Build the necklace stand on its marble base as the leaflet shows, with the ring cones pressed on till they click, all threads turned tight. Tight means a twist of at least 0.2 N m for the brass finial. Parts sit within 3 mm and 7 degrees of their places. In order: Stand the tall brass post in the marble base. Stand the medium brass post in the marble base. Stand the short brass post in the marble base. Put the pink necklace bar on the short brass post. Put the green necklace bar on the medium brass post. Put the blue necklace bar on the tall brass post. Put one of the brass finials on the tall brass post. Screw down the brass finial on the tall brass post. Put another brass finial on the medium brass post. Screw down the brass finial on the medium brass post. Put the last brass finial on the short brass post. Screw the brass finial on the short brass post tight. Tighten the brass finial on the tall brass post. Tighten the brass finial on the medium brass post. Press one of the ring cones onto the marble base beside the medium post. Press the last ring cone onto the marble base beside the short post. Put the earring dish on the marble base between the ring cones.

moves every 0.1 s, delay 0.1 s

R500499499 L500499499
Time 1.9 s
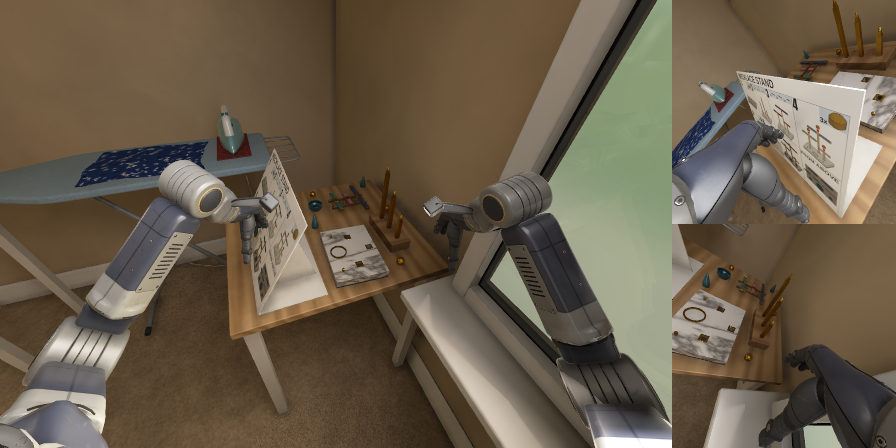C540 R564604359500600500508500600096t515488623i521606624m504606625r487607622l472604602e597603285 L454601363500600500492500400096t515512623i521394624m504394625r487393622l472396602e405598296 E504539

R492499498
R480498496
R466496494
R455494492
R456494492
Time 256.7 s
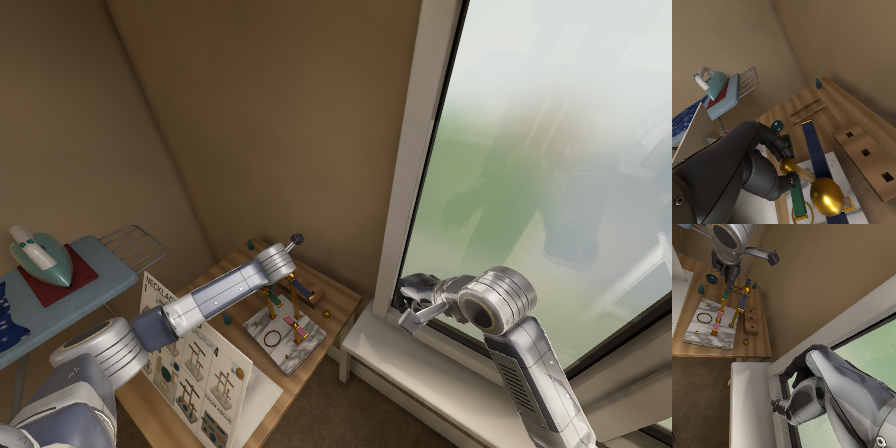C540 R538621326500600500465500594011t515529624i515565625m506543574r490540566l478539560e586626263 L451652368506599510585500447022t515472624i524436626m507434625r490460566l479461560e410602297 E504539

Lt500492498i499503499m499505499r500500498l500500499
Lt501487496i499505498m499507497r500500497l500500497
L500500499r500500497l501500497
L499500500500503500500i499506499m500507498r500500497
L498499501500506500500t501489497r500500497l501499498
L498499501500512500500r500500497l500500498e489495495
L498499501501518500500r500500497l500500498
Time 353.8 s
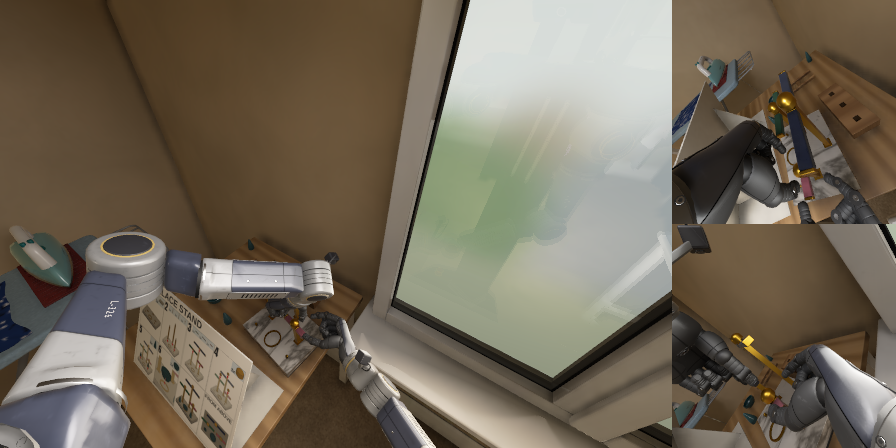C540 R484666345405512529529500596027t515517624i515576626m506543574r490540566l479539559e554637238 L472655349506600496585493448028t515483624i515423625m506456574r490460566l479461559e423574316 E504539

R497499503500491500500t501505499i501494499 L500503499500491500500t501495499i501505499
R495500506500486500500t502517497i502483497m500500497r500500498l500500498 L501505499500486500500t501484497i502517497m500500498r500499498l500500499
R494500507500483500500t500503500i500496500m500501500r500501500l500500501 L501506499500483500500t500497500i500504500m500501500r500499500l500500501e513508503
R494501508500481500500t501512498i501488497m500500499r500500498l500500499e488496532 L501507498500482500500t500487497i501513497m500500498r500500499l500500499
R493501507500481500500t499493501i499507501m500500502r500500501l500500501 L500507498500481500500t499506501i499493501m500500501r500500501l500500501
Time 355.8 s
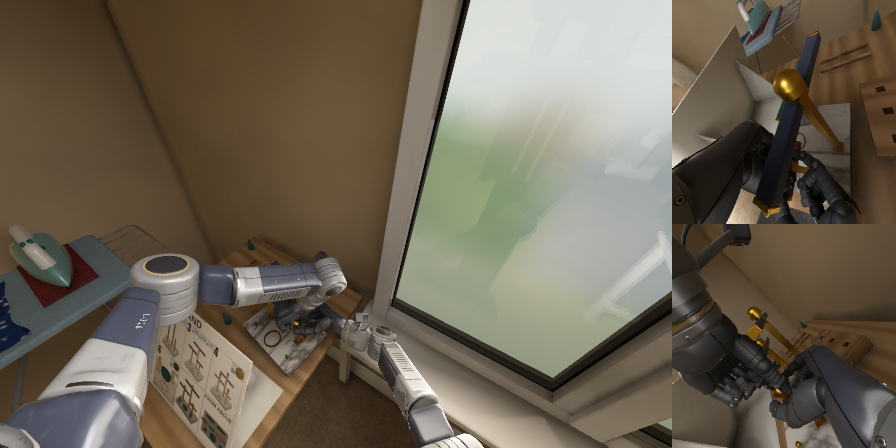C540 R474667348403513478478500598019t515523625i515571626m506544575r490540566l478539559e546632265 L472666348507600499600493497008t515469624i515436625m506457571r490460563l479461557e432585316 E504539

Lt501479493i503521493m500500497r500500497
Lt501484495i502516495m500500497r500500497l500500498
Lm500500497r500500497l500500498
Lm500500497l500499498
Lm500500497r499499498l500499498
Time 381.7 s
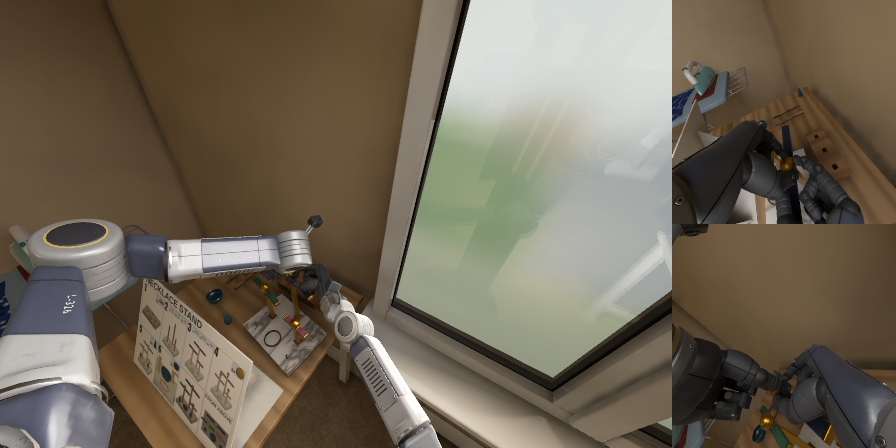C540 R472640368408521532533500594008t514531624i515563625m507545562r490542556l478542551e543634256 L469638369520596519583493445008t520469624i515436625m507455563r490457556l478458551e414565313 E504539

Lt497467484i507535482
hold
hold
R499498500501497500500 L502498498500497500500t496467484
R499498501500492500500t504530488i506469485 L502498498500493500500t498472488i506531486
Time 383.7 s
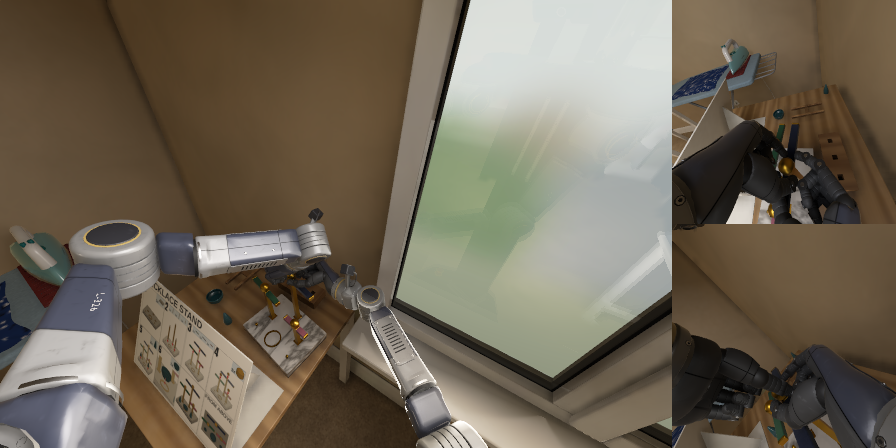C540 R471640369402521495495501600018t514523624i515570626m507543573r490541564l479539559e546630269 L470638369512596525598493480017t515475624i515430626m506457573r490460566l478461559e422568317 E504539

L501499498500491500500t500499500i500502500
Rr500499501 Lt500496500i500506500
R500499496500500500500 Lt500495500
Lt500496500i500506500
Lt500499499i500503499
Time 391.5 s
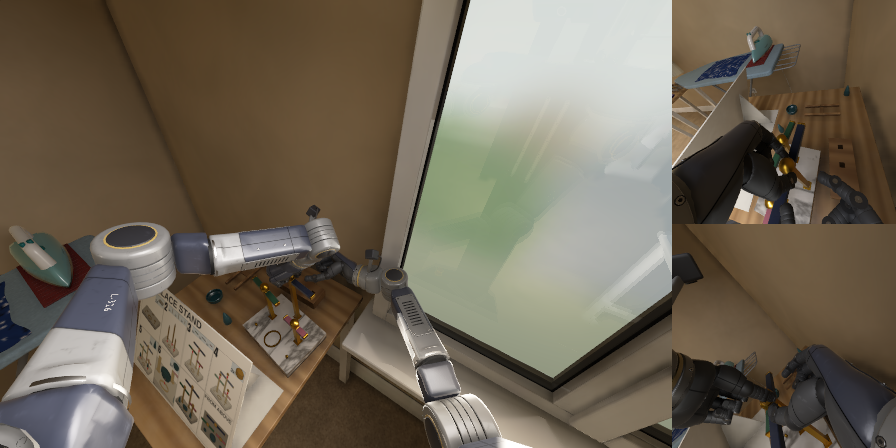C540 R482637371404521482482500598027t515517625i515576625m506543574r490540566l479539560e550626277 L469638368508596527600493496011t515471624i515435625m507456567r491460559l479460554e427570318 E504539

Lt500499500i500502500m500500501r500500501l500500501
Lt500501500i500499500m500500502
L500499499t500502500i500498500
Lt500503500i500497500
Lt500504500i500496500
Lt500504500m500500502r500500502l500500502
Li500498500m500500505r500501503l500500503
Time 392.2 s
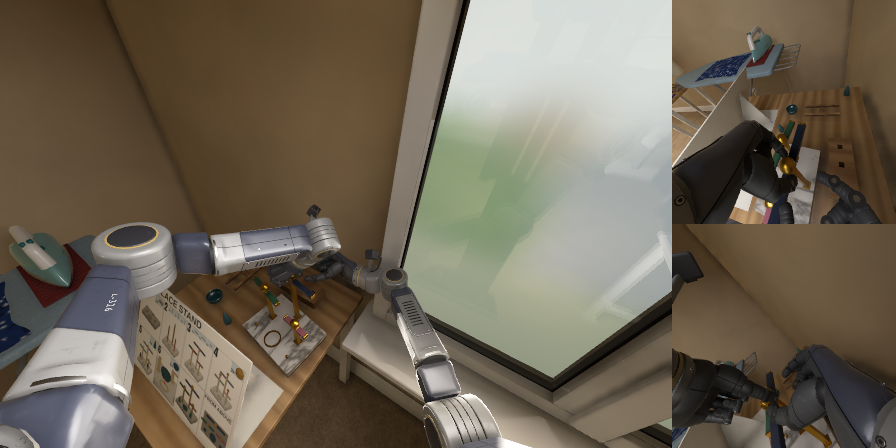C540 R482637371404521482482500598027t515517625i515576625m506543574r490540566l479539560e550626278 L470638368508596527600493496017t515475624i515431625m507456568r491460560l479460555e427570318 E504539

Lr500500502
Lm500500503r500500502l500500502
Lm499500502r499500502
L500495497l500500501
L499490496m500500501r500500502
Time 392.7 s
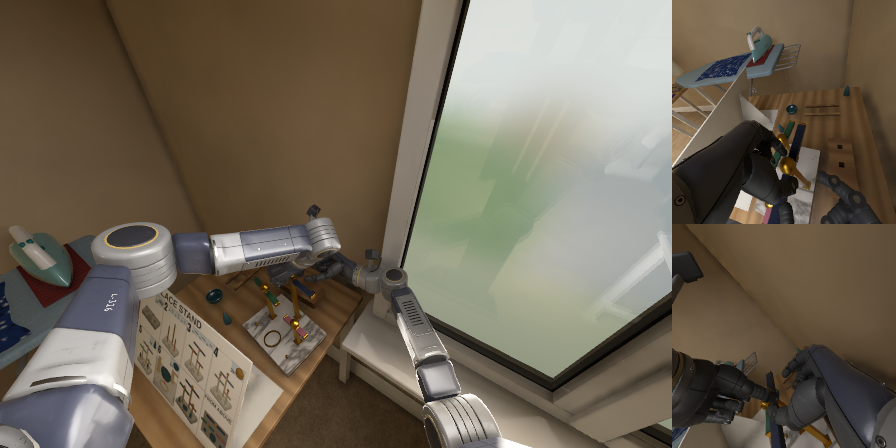C540 R482637371404521482482500598027t515517625i515576625m506543574r490540566l479539560e550626278 L470638368508596527600493496020t515478624i515429625m506456574r490460564l478460558e427570318 E504539

L499484495l501501501
L498481494
L498481494
L499484495
L500490496e499493500
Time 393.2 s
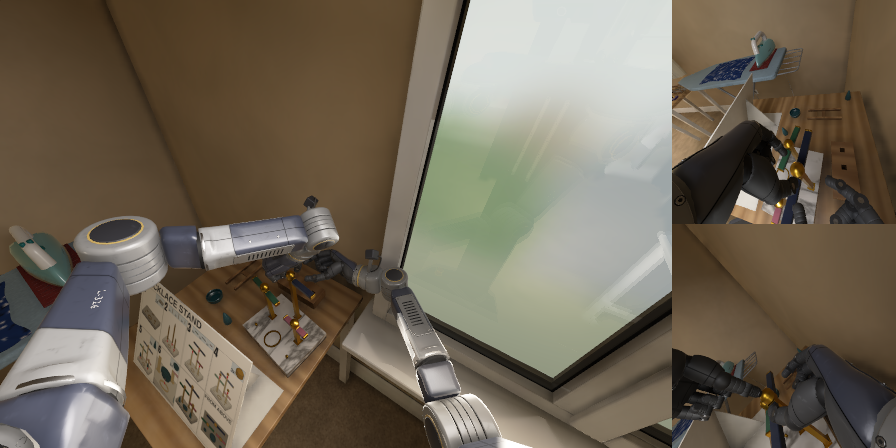C540 R482637371404521482482500598027t515517625i515576625m506543574r490540566l479539560e550626278 L469630366508596528600493496020t515478624i515429625m506456574r490460566l479461559e424567317 E504539

L500495497
hold
L500499499
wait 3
R494501497t500504500i500496500
R487502495 L501501499
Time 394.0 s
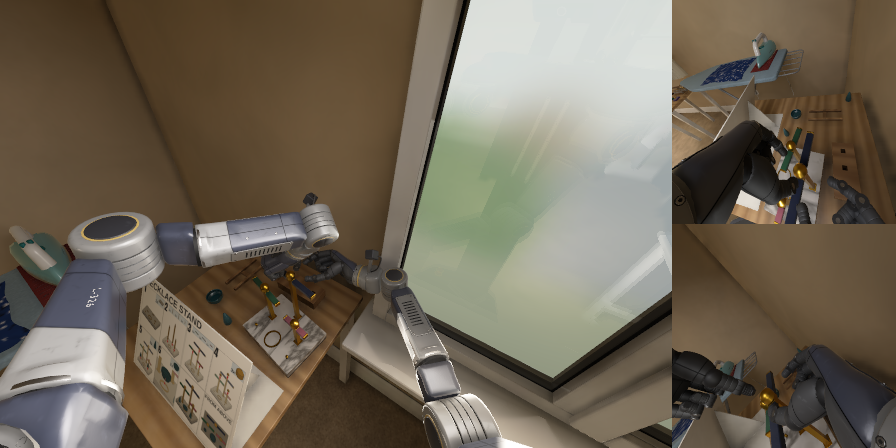C540 R482637371404521482482500598027t515517625i515576625m506543574r490540566l479539560e550626278 L468628365508596527600493496020t515478624i515429625m506456574r490460566l479461559e424565317 E504539

R482503494t500504499 L502510502500502500500
R480503495t501514497i501488498m500501498r500500498l500500498 L503520505500503500500t501499500
R482504496t500504500i500497500m500501500r499500500l500500499 L503524506
R486502496t501514497i502486497m500500498r500500498l500500499 L503521506
R493501497t499494501i499504501m500500502r500500501l500500501 L502512503e507504502
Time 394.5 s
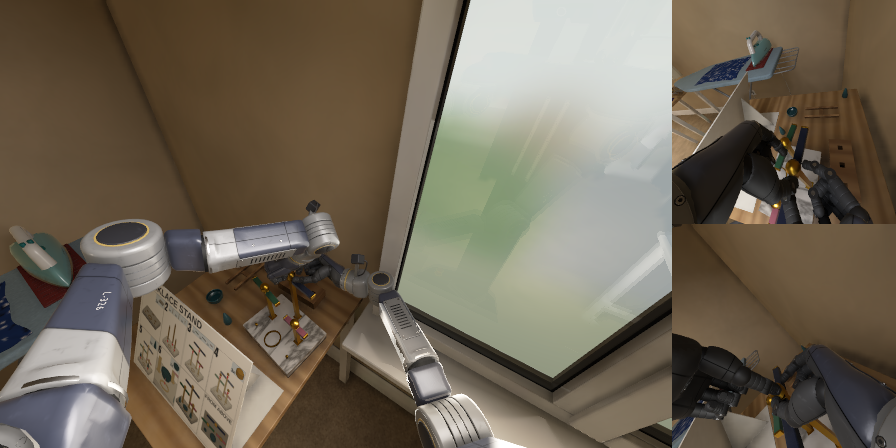C540 R473639369404521482482500598011t516529623i516566624m506544573r490540565l479539558e546626277 L470635367509596527600493493020t515477624i515429625m506456574r490460566l479461559e426569318 E504539

Ri499506501 Lt500496500
Rt499492501i498507501 L501499499500501500500t500495500
Rt500497501i499503501 Lt500496500
Ri500500501 Lt500496500
Ri500499500 Lt500496500
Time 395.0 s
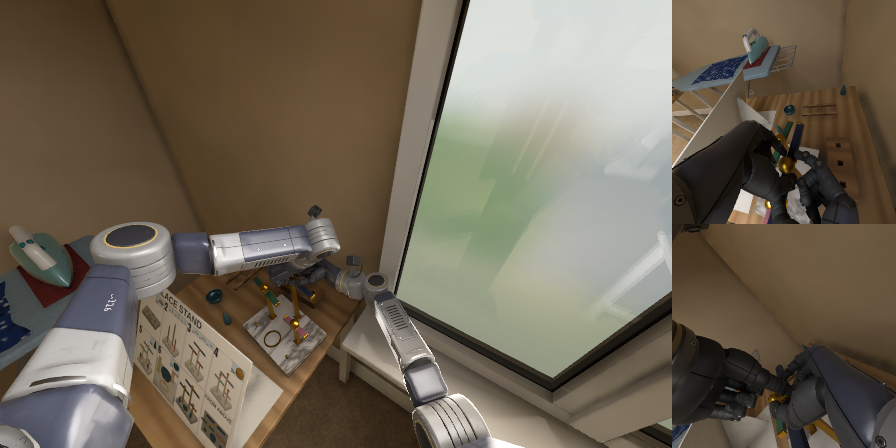C540 R471640369404521482482500598021t515522624i515572626m507544575r490540566l479539559e546626277 L470639369509596527599493492015t515472624i515428625m506456574r490460566l479461559e427570318 E504539

hold
Lt500496500
Lt500496500
Lt500496500
Lt500496498i500506499
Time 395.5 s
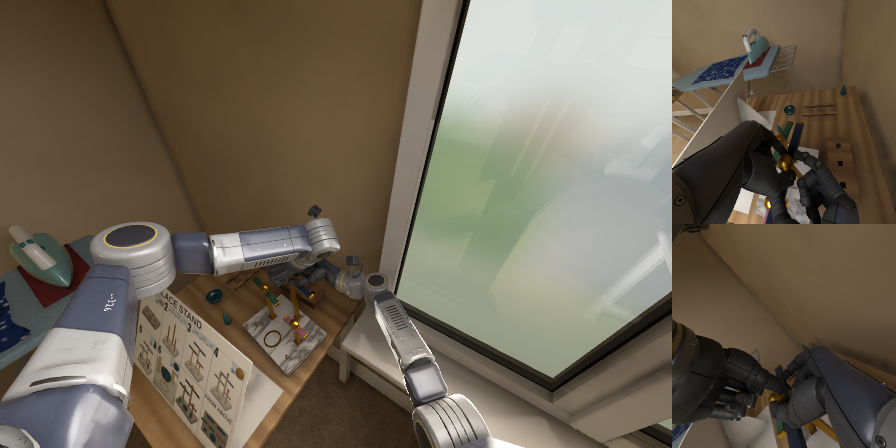C540 R471640369404521482482500598020t515522625i515571626m507544575r490540566l479539559e546626277 L470639369509596527599493493010t515467625i515428625m506456574r490460566l479461559e427570318 E504539

Lt501487495i502516496m500500497r500499498l500500498
Lt501485494i502518495r500500497
Lt502485495i502516496m500500497l501500497
Lt502485495m500500497r500500497
L501498498t502484494i502516496m500500497r500500497l501499497
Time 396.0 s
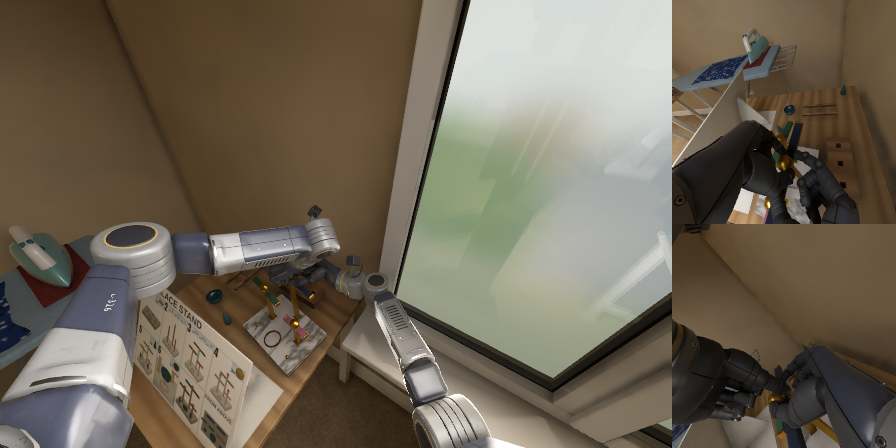C540 R471640369404521482482500598020t515522625i515571626m507544575r490540566l479539559e546626277 L470639368509596527599493493007t515465624i515431625m507456571r491460563l479461557e427570318 E504539

Lt502483494i502517496m500500497r500500497
Li502518495m500500497r500500497l500500498
Lt502481493i502519494m500500497r499500497l500500498
L502499499t503480493i503520494m500500497l500500498
L504499499t503479492i503521494m500500497r500499498l500499498
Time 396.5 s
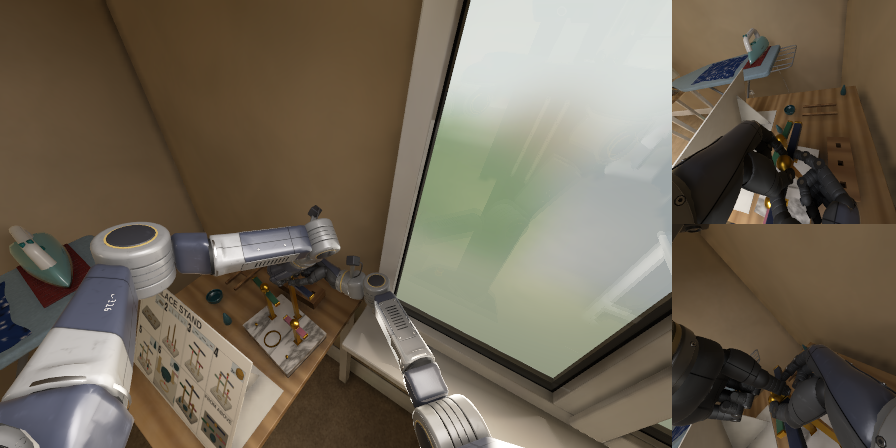C540 R471640369404521482482500598020t515522625i515571626m507544575r490540566l479539559e546626277 L470639368509596527599493493006t515465624i515431625m507456566r490460558l479460553e427570318 E504539

Lm500499498
Rt500505500i500495500 Lt503478491i503522493l500499499
Rt500506500i500494500 Lt503477491i503523493m500499499r499498499
Rt500506500i500494500 L500498498i503524492l500499499
Rt500503500i500494500 Lt503476490
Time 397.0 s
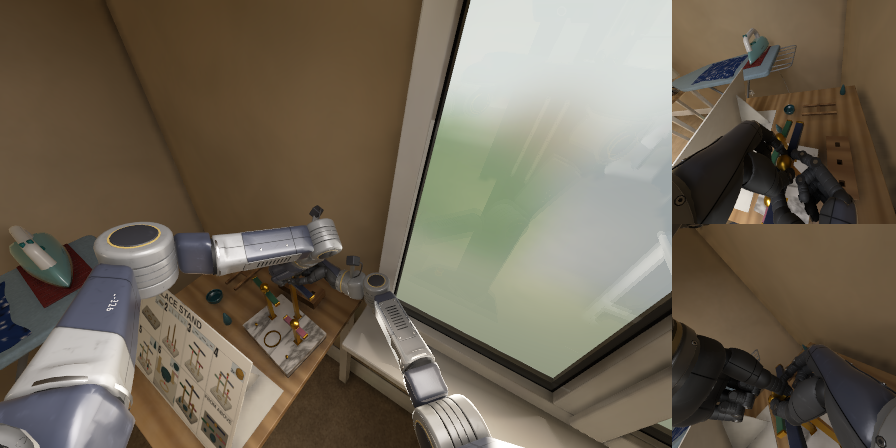C540 R471640369404521482482500598014t515526625i515566626m507544575r490540566l479539559e546626277 L471639368509596527599493493006t515465624i516431625m507455563r490458556l478459551e428570318 E504539

Rt500500499i501494500 Li503525492r500499499
Rt500503499i500497499 Lt504475489i503525491
Rt501517495i502486495m500500498r500500499l500500499 Lt504474489i503526491r500499500
Rt503531489i505474488m500500497r500500497l501500497 Lt504473488i503526490
R500499498500501500500t505540483i507466482m500500497 L501499499500501500500i504527490
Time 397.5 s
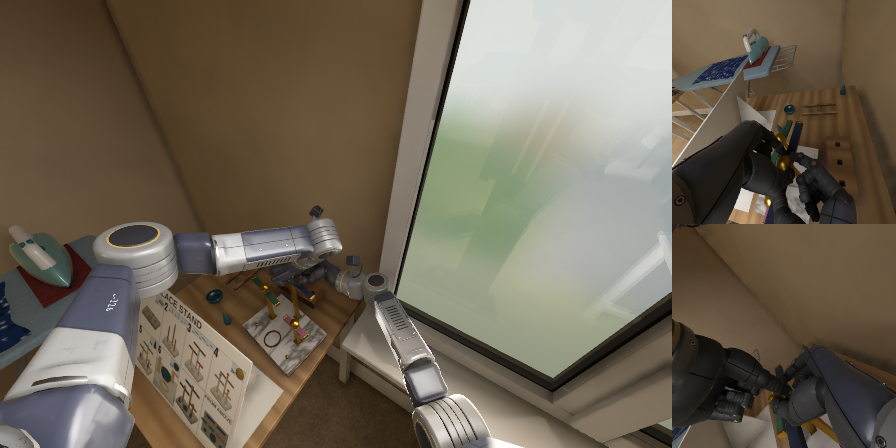C540 R471640369404521482482500598010t515528624i515561625m507544574r490540565l478539559e546626277 L471638368509596527599493493006t515465624i515432625m507455562r490457556l478458550e428570318 E504539

R500499498500507500500m500500497r500500497l501501497 L500499498500507500500t505470486i505529489
R500499497500514500500t504531488i506472487m500500497r500500497 L500499498501514500500t506467484i505532487
R500499495500517500500t503523492i504480492m500500497l500500498 L499498498501517500500t505468484i500533485
R500499494500516500500t502520494i503482494m500500497r500500497l500500498 L499498498500516500500t504468483
R501499497501511500500t503524492i504478492m500500497l500500498 L500499497499510500500t505467483
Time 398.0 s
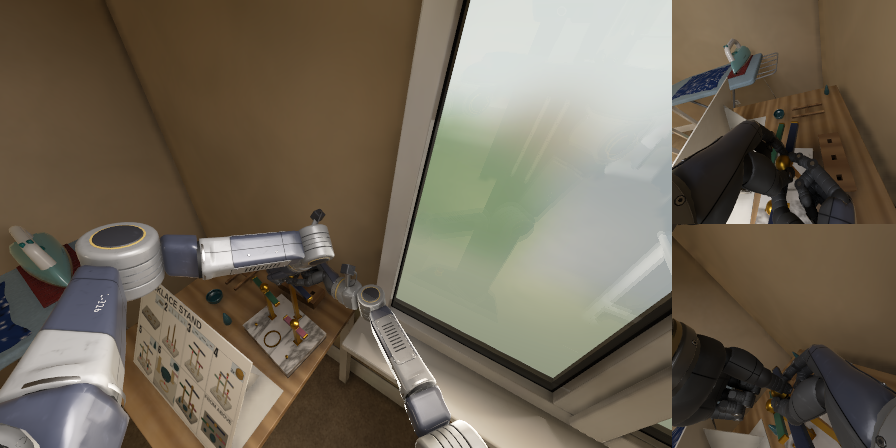C540 R471640368402521501501500600009t515529624i516562626m507544569r490540561l479540555e546630269 L471639368513596525596494473005t516464624i517432625m507455562r490457556l478458551e423569317 E504539

Rt503526490i504473488m500500497r500501497l500501498 L501498498500504500500e497497499
Rt504529489i505469485m500500497l500501498 Le499496500
Rt504532487i505465482m500500497
Rt506535484i508463480r500501499l500501499
R500499500500502500500m500501498l500501499 L500499497500501500500
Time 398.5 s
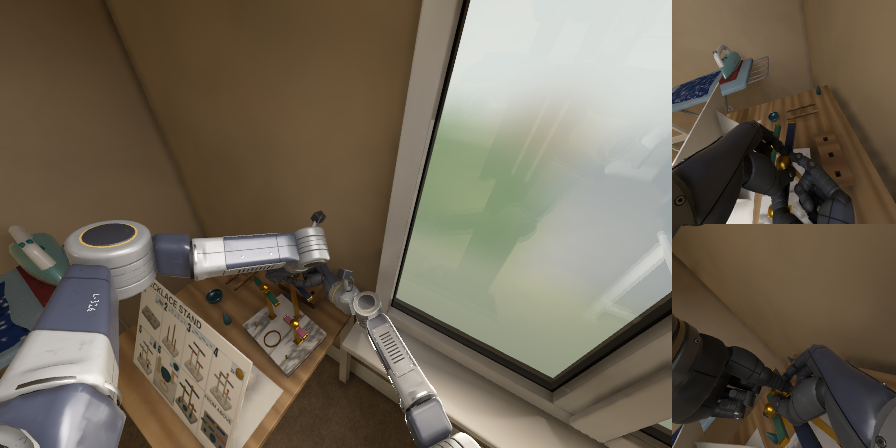C540 R471640368402521507507500600008t514530624i516563626m507544564r490541557l478541552e546632265 L471638368515596524594494467005t517464624i517432625m507455562r490457556l478458551e421568316 E504539

R500500499500508500500r499501499 L499499498500507499500
R500500498500515500500r499501499 L499498497499513499500
R500500497500517500500 L499498497500516500500
R499499497500516500500 L499499498500515500500e487493495
R500499498500512500500 L499499498500511500500
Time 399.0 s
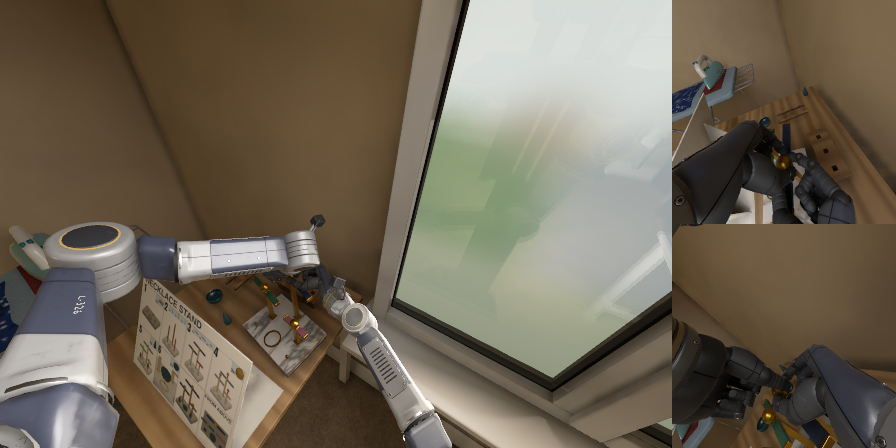C540 R471640368405521525525500597009t514531623i515563626m507545563r490542556l478542551e546634260 L471639368519596521586494450005t518464624i517433625m507455562r490457556l478458551e416567314 E504539

L500498498
R501500501
Rt508533486r500501500
hold
R501500501501499500500 L500499498500497499500
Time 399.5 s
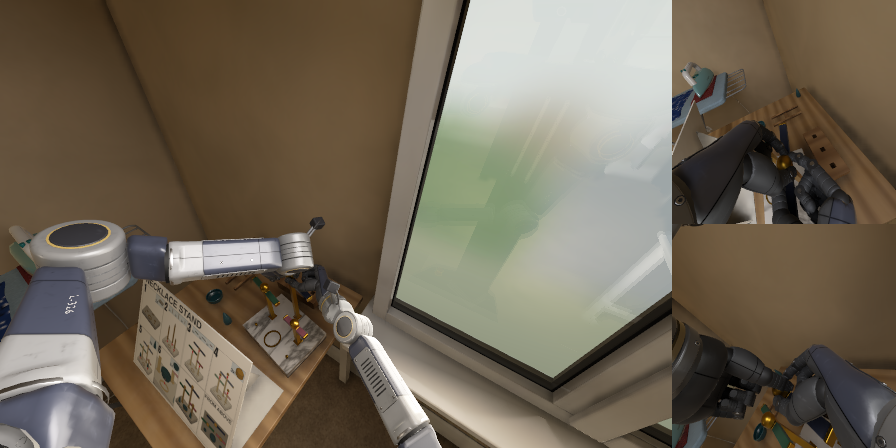C540 R471639368407521531531500595008t513531623i515564626m507545563r490543556l478542551e542634256 L470638368520596520583494444005t519464624i516433625m507455562r490457556l478458551e414565313 E504539

R501500502500495500500t507532487i507464482 L500499498500492499500t500469484i504532486
R502500502500494500500t503516495i503481494e513497514 L501498498500492500500t500484494i502516495
Rt499500500i500501500 Lt501500500i499500500
R501499500t500499500i500502500 Lt501502500i500499500
Rt500498500i500503500 Lt501502500i500498500
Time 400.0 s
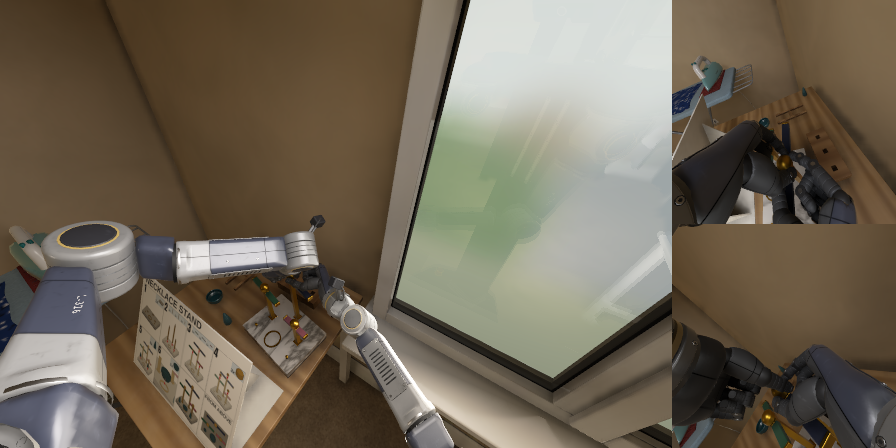C540 R471640368405521524524500597011t514529624i515565626m507545563r490543556l478542551e547634260 L470639368519596521587494451008t518465624i516430625m507455562r490457556l478458551e416567314 E504539

Rt500498500i500503500 Lt500503500i500498500
Rt501495500i500505500m500499503r500498502l500499502 Lt500503500
Ri500503499m500498507r500498504l500499503
Rm500498507r500497504l501498506
Rt501500501m499500506r500499506l500499504 Lt499507500m500501504r500501502l500501501
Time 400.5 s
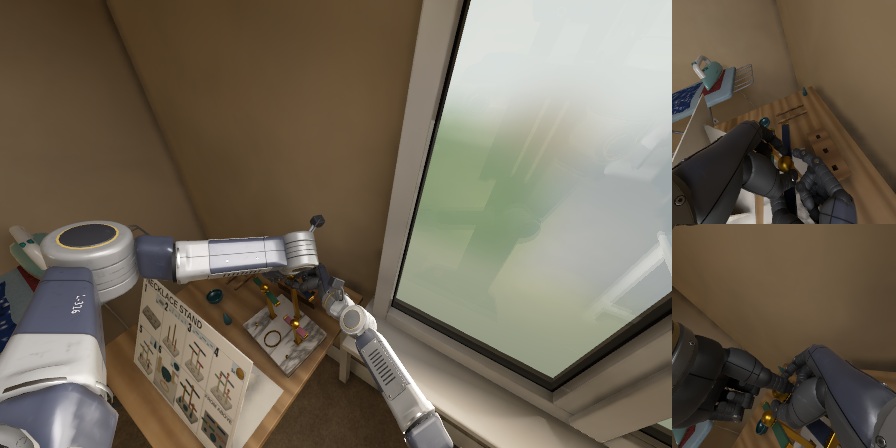C540 R471640368405521525525500597018t514523624i515570626m507543568r490541559l478541553e547634260 L471638368519596521587493451013t519469624i516428625m507455562r490457556l478458551e416566314 E504539

Rm499500505l500500503 Lt498507500i499502500m500501506r500500504l500502505
R501500500500494500500m500500502r500501503l500500502 L500500499500494500500t497506500i499503500m500500506r500501504
R501500502500484500500m500500503r500500502e502494519 L500500499500485500500t497506501m500500505r500500503
R502499504500478500500m500501503r500500502l501500501 L500500500500478500500l501500502
R501498504500473501500m500501503l501500501 L501500500500473500500t499504501i500501500r500500502e524508509
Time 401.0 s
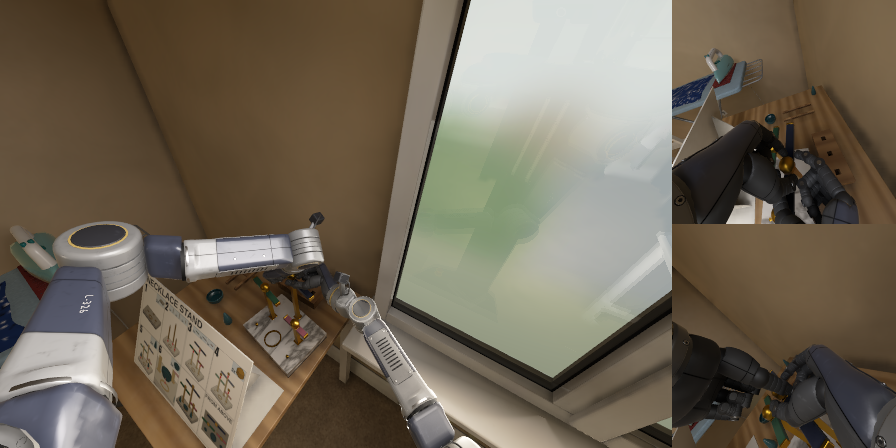C540 R471640369403521510510500599018t515524625i515571625m506543573r490540565l478540558e548633264 L470638369516596524593493464016t515475624i515430625m507456570r490458561l478460555e419568315 E504539

R501497503500474500500m500501503 L502500499499474500500
R501497500501485500500l500499501 L502499498500485500500t501503500r500501501
Lt501495500i500505500m500500503r500502504l500501503
hold
Li500505500
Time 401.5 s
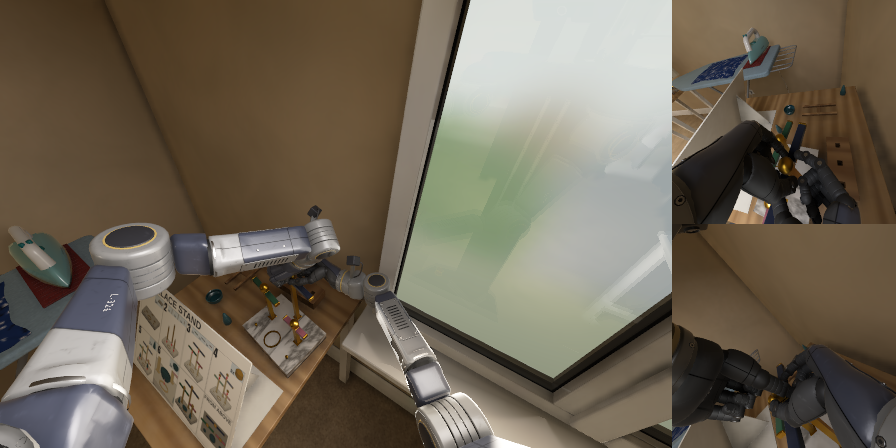C540 R471640368404521482482500598019t515524625i515571625m506544576r490540566l478539560e547626277 L470638368509596527599493492015t515475624i515433625m507456573r490459565l479461558e426571317 E504539

Rm500500499 Lt500495500
Rm500500498 Lt501490497i501510497
Lt502477492i503523491m500500497r500500497l501499498
Lt504466484i506534483
Lt504465484i507534483m500500497r500500497l501500497
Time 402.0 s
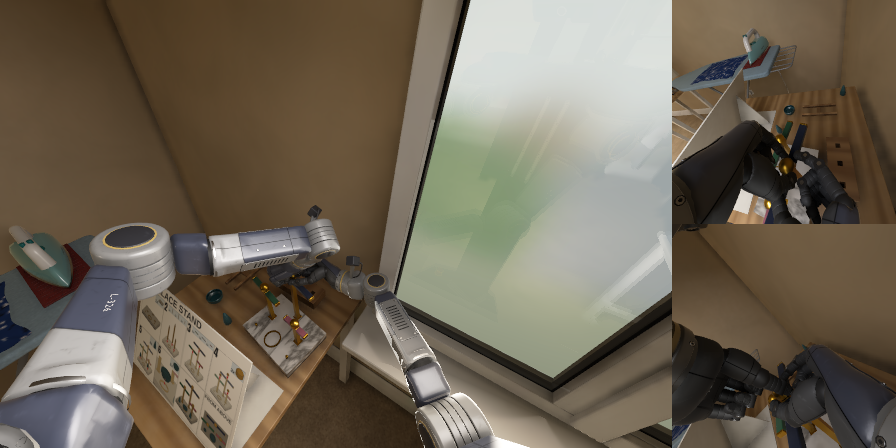C540 R471640369404521482482500598018t515524625i515570625m506544574r490540566l478539560e547626277 L470638368509596527599493492009t515471624i515436625m507456572r490460564l479461558e426571318 E504539

Lt504465484i507535483m500500497r500500497l500500498
Lm500500497r500500497l500500498
Lm500500497r500500497l500499498
Lm500500497r500500497l501499498
hold
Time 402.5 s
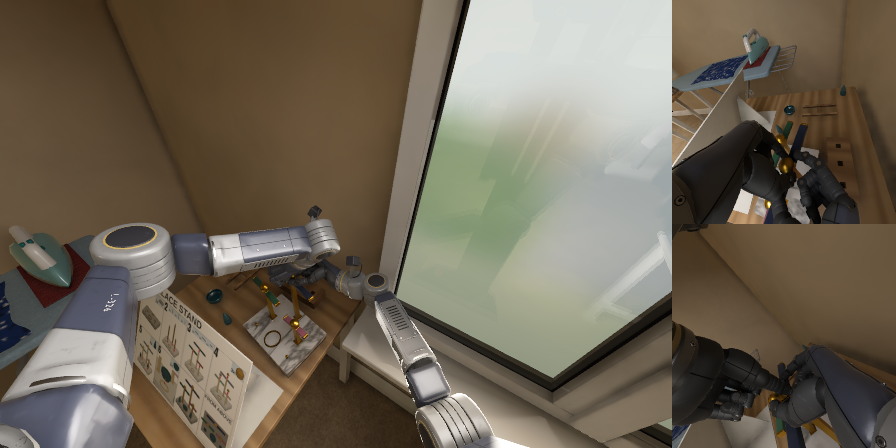C540 R471640369404521482482500598018t515524625i515570625m506544574r490540566l478539560e547626277 L470638368509596527599493492009t515470624i515436625m507456568r490460560l479460555e427571318 E504539

Lm500500497r500499498l500499498
hold
hold
Lm500499498r499499498l500499498
Rt500506499i500496500
hold
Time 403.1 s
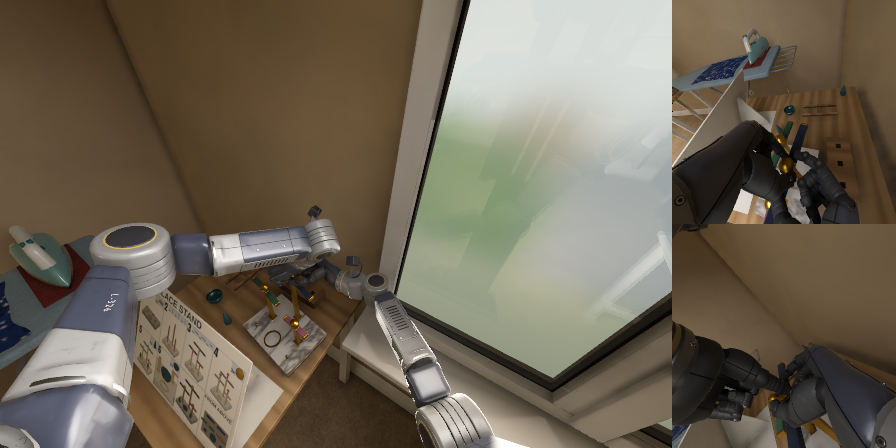C540 R471640369404521482482500598018t515524625i515570625m506544574r490540566l478539560e547626277 L470638368509596527599493492009t515470624i515436625m507455563r490459557l478458551e427571318 E504539

Rt500506500i500496500 Lr500498499
Rt500499500i500496500
Ri500496500
Rt500502500i500499500
Rt501514497i501489497m500500498r500500498l501500498 L501499499500499500500
Rt502520494i502484494m500500497r500500497
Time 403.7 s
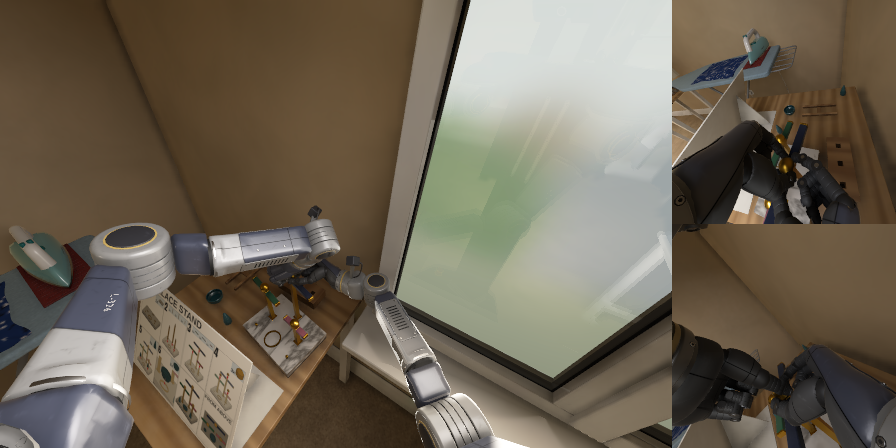C540 R471640369404521482482500598013t515527624i515565626m506544574r490540566l478539560e547626277 L470638368509596527599493492009t515470624i515436625m507455562r490457555l478458550e427571318 E504539

R500499499500502500500t502517495m500500497r500500497l501501497 L501499499500502500500
R500499498500508500500t502518494i503482494m500500497r500500497 L500499499500509500500
R500499496500514500500i503483495m500500497r500500497l501500498 L499499498500515500500
R500499495500517500500m500500497r500500497l500500498 L499499498500518500500e485494495
R501498496500516500500t502517495i503482494m500500497r500500497l500500498 L500498499500516499500t500466484
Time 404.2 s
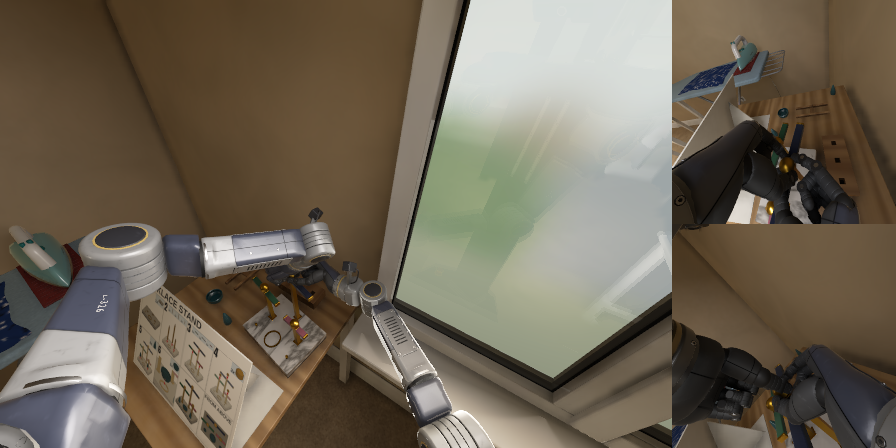C540 R471640368402521496496500600008t515531624i516564625m507544569r490540561l479539555e547629272 L470639368512596525597494478009t518470624i515436625m507455562r490457555l478458550e424570317 E504539

R501498498500509501500t502518495i503479493m500500497l500500498 L501498499500509499500
Rt503521493i503477491m500500497r500501497l500501498
Rt504525491i504474489m500500497l500501498
R502498500501501500500t505529489i506471487m500500497
Rt505533486i506468484m500501498r500501499l500501499
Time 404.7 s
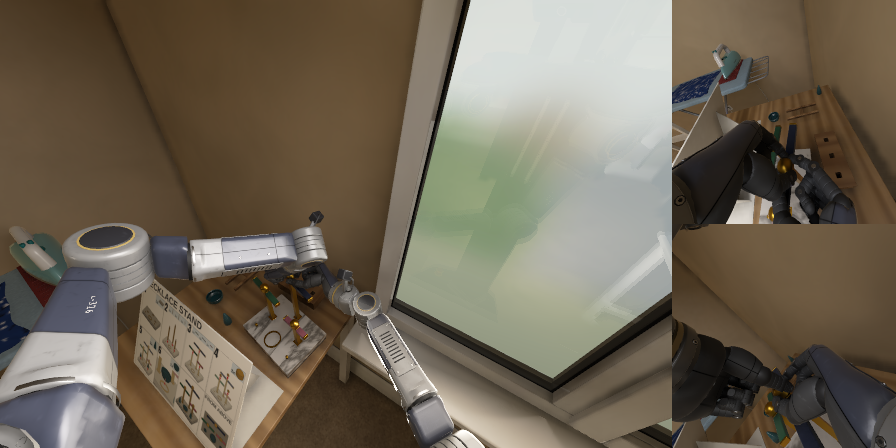C540 R471640368402521507507500600008t514531624i515563625m507544564r490541557l478541552e547632265 L470639369515596524594493467008t516469624i515437625m507455562r490457555l478458550e420569315 E504539

Rt506536484i507466482l500501499
R501499500500503500500r500501499 L500499498500502500500
R501499499500510500500r499501499 L500499498500509500500
R501499498500515500500r499501499 L500498497500514500500e489493496
R501499498500516500500 L499498497500515500500
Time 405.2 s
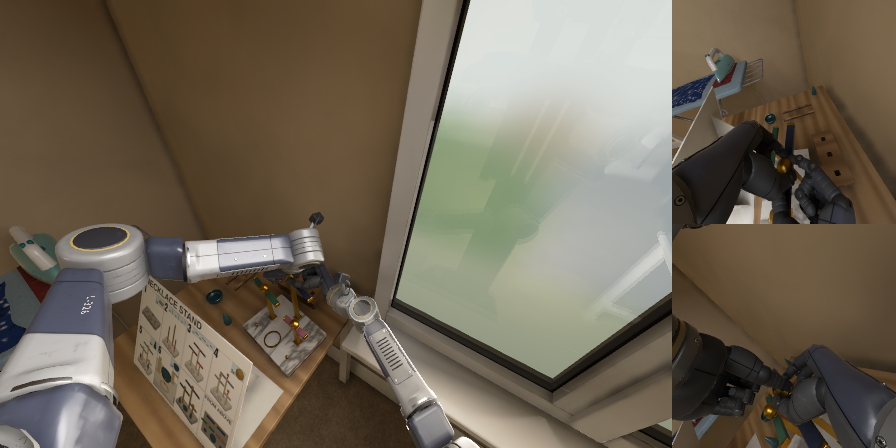C540 R470640368403521515515500599008t514531624i515563625m507545563r490542556l478542551e547632263 L470639369517596523591493459008t517468624i515437625m507455562r490457555l478458550e418569315 E504539

R500498499500516500500 L499498498500514500500
R501499499501512500500 L500498498500510500500t498467485i507535482
hold
hold
R502499503500496501500e508498511 L500498498500494500500
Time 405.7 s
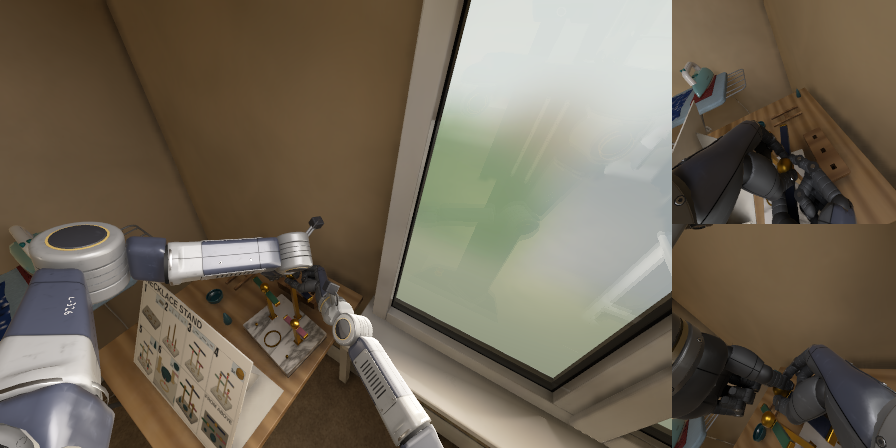C540 R471640367407521531532500595008t514532623i515564625m507545563r490542556l478542551e544634256 L470639369521596520583494444007t518468624i515437625m507455562r490457555l478458550e414566313 E504539

R502499503500490500500e514496519 L500498497500488500500
R503499504500487500500 L501498497500485500500
R503499504501485500500 L501498497499484500500
R503498503501489500500 L500498496499489500500
L500499496500495500500
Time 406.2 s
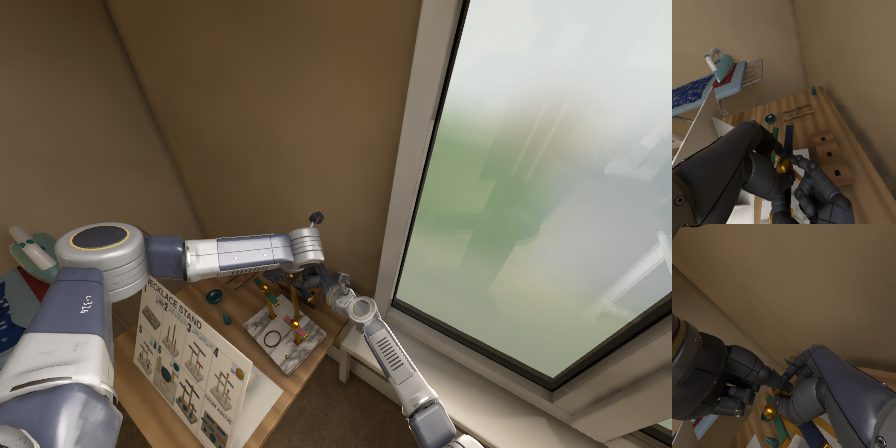C540 R471640368403521511511500599008t515530624i516563625m507545563r490542556l478542551e548632264 L470639369516596523593493463007t514468623i516437625m507455562r490457555l478458550e419568315 E504539

hold
hold
hold
hold
Rt504525491i504478491 Lt501478492i504524490
Rt501506499i501494499 Lt500495499i501506499
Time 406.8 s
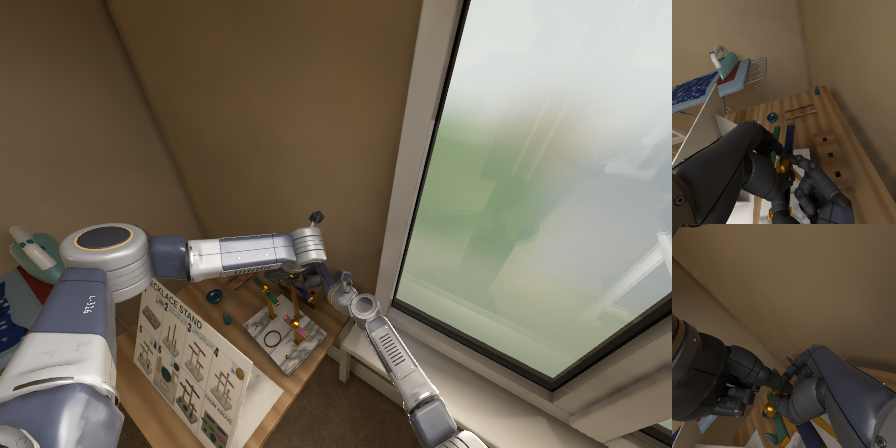C540 R471640368403521509509500600009t515530624i515562625m507545563r490542556l478542551e549632265 L470639369516596524593493465007t514468623i516437625m507455562r490457555l478458550e420569315 E504539

Rt500499500i500501500 Lt500501500i499499500
Rt500498500i500502500 Lt498502500i498498500
Rt500498499i500504499 L500499498t499503499i499497499
Rt501495499i500505500m500500501r500500501l500500501 Lt499506500i499496500m500500501r500501501l500500501
Rt501494499i499506500m500499505r500500503l500498504 Lt500507500i499493500m500501505r500502504l500502504
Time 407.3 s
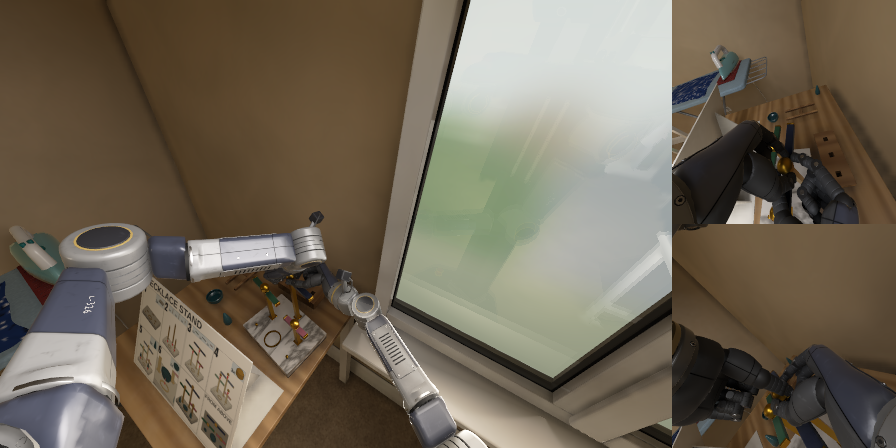C540 R471640369403521510510500600015t514525625i516565625m507545563r490542556l478542551e549632265 L470639368516596524594493465012t514471624i516433625m507455562r490457555l478458550e420569315 E504539

Rt501496500m500498507r500499503l500499503 Li499495500m500502507r500503505l501503504
Rm500498508r500498506l501499505 Lt501503501i500498500m499502508r500501506l500501503
Rt500501501i500501501m500500506r500499504 Li500501500m499500506l500500502
R501499498m499500505r500500504l500500503 L500498499m500499504r500500502l500500502
R505498497t500501500r500500502l500500502 L500493498r500500502
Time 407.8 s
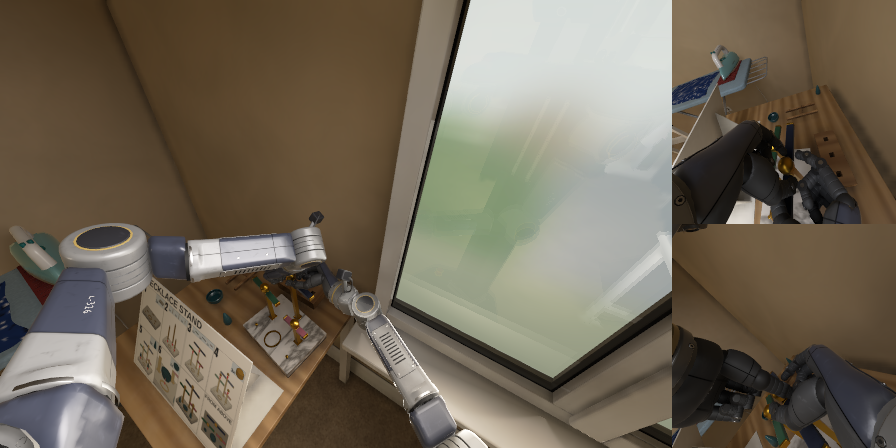C540 R471640369403521510510500600022t515521624i515571625m507543572r490541562l478540557e549632265 L470639368516596524594493465020t514477624i515428625m506457572r490459562l478460555e419569315 E504539

R511497497m500500502r500500502 L499488496t501501500r500500502l500500502e498491500
R517496498r500500502 L498484495r500500502
R520495498m500501500 L497481495r500500502l501500502
R518495497r500499501l501499501 L498482495
R515496497 L498485495
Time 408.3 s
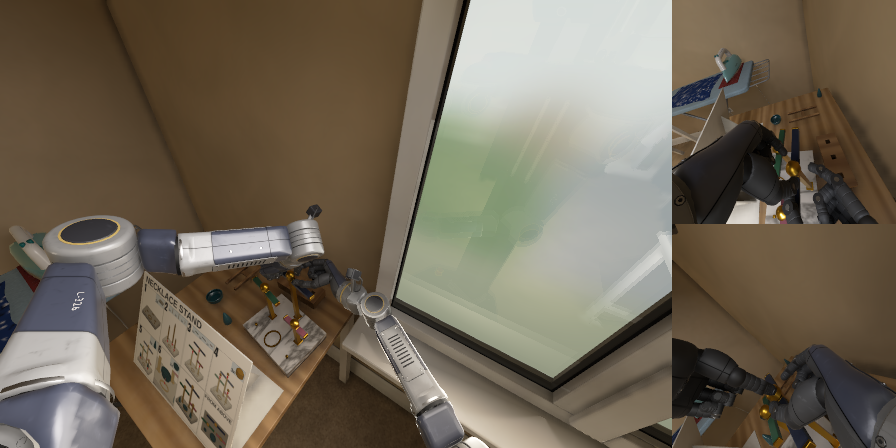C540 R477638368403521509510500600021t515522624i515572626m506543575r490541565l478540559e551633263 L469632367516596524594493465021t515479624i515428625m507456574r490459565l478460558e417564315 E504539

R510497499 L499491497l500501501
R505498499 L500496498
L500498499
hold
hold
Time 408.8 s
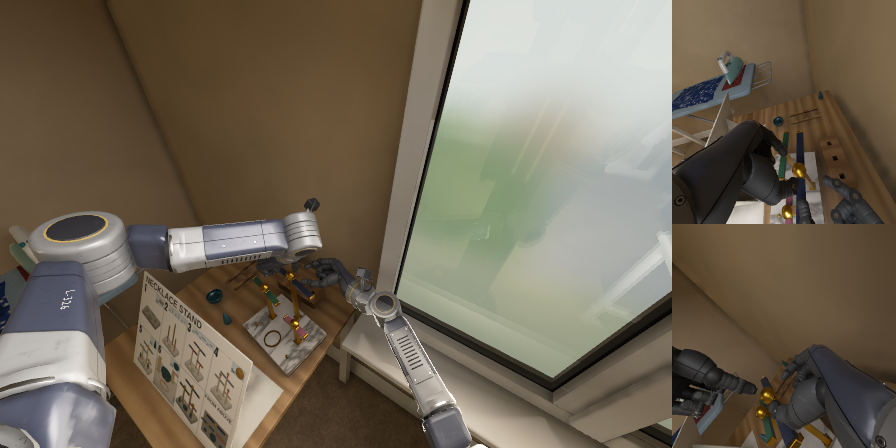C540 R482637368403521509510500600021t515522624i515572626m506544574r490540566l479539560e552633262 L468628366516596524594493465021t515479624i515428625m507456574r490459566l478461560e416563314 E504539

L500488498
R502498499 L500476498501501500500e499485499
R510491498 L499466499506503499500e492480495
R519482497500500499500 L498462499511505498500e486482491
R521469499500501494500 L495466499514507498500e480486487
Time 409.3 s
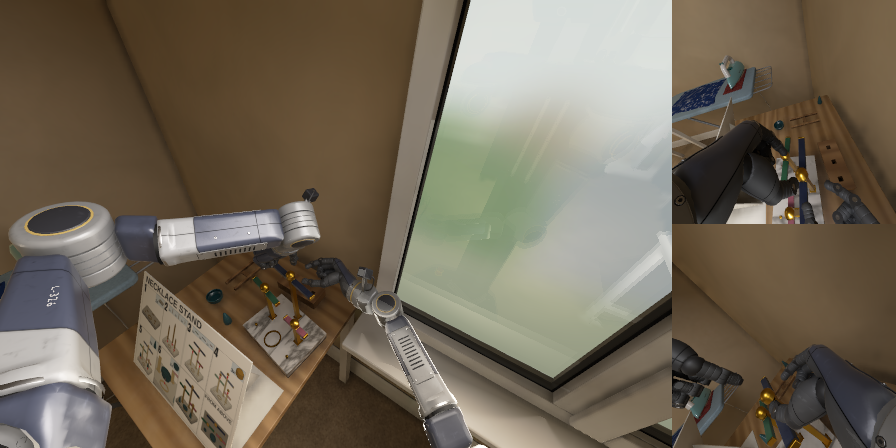C540 R483636367403521509510500600021t515522624i515572626m506544574r490540566l479539560e552634261 L468619366517595527593494463021t515479624i515428625m507456574r490459566l478461560e414557313 E504539

R517457501499501489500 L495473499515508497500e479489485
R509451504498502485500 L494478499516509497500e478491483
R501452507497504482500 L494479500516509496500
R496452507497504481500 L495479500515509495500
R496452507497504481500 L495479499515509495500
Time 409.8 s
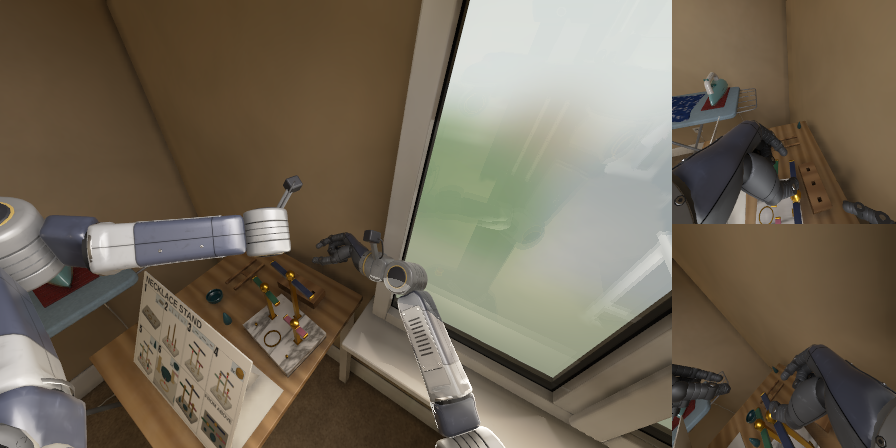C540 R490615369410542512513500599021t515522624i515572626m506544574r490540566l479539560e553630270 L465604367528583549586501449021t515479624i515428625m507456574r490459566l478461560e402551304 E504539

R497452507497504482500 L495480499515509495500
R497452507497503482500 L495480500514509494500e477502475
R495453506496503481500 L495480500514510493500e477505472
R496453506496503481500 L495480500514510493500
R496453506496503481500 L495481499513510493500e478523470
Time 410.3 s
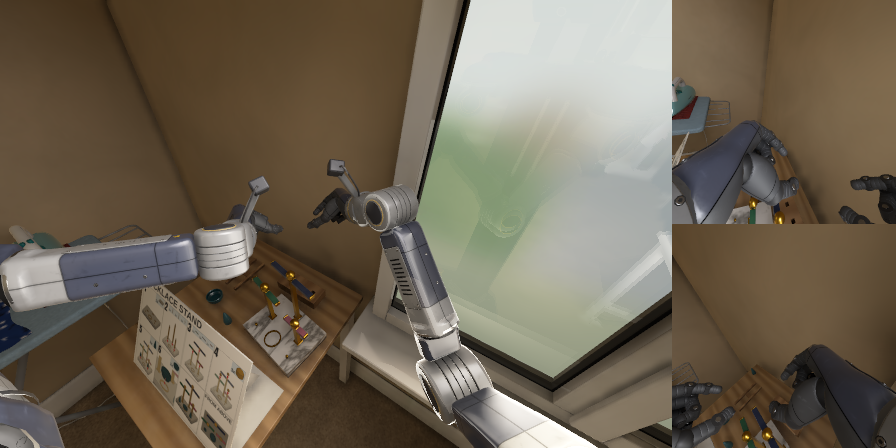C540 R489591374430570514520501598021t515522624i515572626m506544574r490540566l479539560e548612294 L463592368545564562576508436021t515479624i515428625m507456574r490459566l478461560e389552291 E504539

R496455507496503482500 L494481500513510493500e481532470
R496461505496503485500 L494481501513510492500
R498470503497502489500 L495481501513510492500
R500482501499501494500 L496484500511508493500
L498488499508507495500
